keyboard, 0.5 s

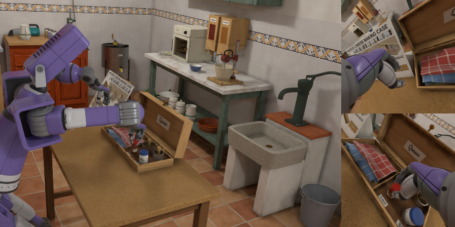R -126 780 1631, -9 99 7, 53 -1 85, 24, tips 16 28 124, 24 66 125, 6 66 125, -10 43 56. L -340 704 1932, 0 100 0, -59 0 -80, 36, tips 15 -21 124, 21 -72 126, 4 -72 126, -12 -73 121. Base. Camera 877, 3 35 93, 100 -8 0

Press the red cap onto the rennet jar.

R> f5 s1 l1 x15 L> x1
